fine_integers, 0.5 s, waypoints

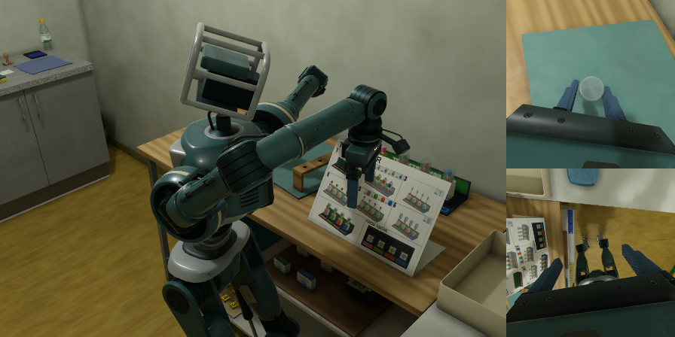R 413 -50 446, 0 0 -100, 0 -100 0, 110. L -212 704 54, -40 50 -77, 78 62 -1, 44. Base. Camera 691 -1011 1073, -43 75 -50, 88 48 -4
41347,-4958,44563,-31414,3,1,11000,-21248,70437,5421,-10834,-22365,-3863,4388,0,0,0

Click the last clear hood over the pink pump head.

41348,-4948,44565,-31417,5,0,11000,-21250,70425,5397,-10769,-22392,-3847,39,16,-13,-4
